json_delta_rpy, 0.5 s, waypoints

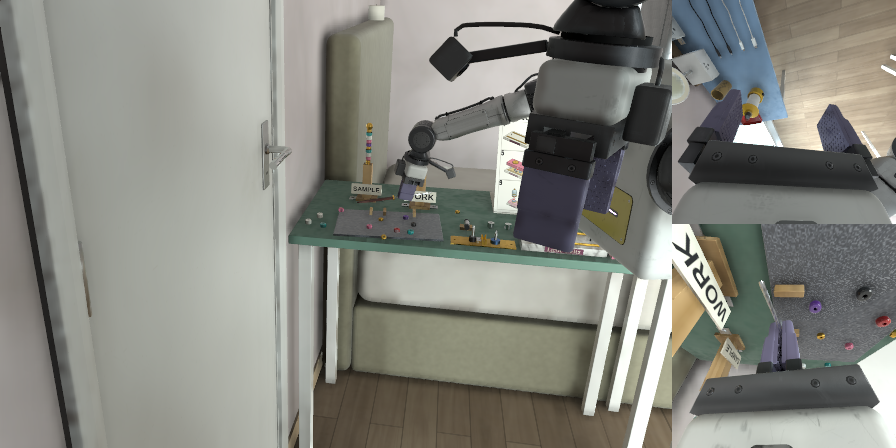R 216 -748 64, 19 -12 -97, 4 99 -12, 2. L 342 432 451, 6 0 -100, -63 -77 -4, 94. Camera 544 833 598, -8 -93 -36, -100 8 2

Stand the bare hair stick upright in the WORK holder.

{"right": {"position": {"x": -3.9, "y": -10.3, "z": 61.3}, "rotation": {"roll": -11.2, "pitch": 24.5, "yaw": 16.0}, "grip": 0.00}, "left": {"position": {"x": 0.0, "y": 0.1, "z": 0.1}}}
